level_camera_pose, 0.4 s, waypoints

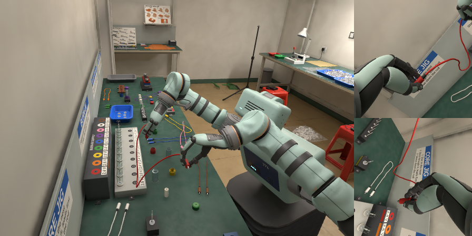R -82 432 743, -46 88 13, -29 -1 -96, 4, tips 13 29 104, 20 45 106, 5 47 105. L 47 390 521, -50 86 -12, 85 51 10, 7, tips 13 -29 105, 20 -48 105, 5 -48 106. Base. Camera 747, 2 45 89, 100 -5 0
R480608436454588513471499404004t500500500i500500500m500500500 L512598380450586488585551510007t500500500i500500500m500500500 B500500500

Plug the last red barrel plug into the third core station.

R445630438457590505481496402000t502511496i498493497m500494497 L489599373421560489554577534000t502483494i498508497m499509496
